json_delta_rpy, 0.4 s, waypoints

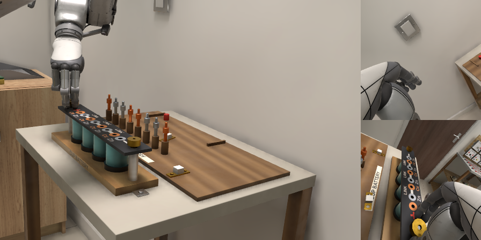R 473 39 97, 0 1 -100, -50 -87 0, 33, tips 15 26 134, 26 75 136, 7 76 135, -11 43 71. L 540 343 305, 0 0 -100, -100 0 0, 104, tips 9 10 133, 25 -112 135, 6 -113 135, -11 -113 131. Base. Camera 111 -868 343, 58 76 -28, 81 -59 7

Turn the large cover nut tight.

{"right": {"position": {"x": -0.1, "y": 0.1, "z": 0.1}, "rotation": {"roll": -0.3, "pitch": -0.2, "yaw": 51.9}, "thumb": {"thumb_x": 0.0, "thumb_y": -0.5, "thumb_z": -0.1}, "index": {"index_x": -0.1, "index_y": 0.2, "index_z": -0.2}, "middle": {"middle_x": -0.1, "middle_y": 0.3, "middle_z": -0.1}, "ring": {"ring_x": -0.2, "ring_y": 0.2, "ring_z": -0.6}}, "left": {"position": {"x": -0.3, "y": -0.2, "z": 0.3}}}
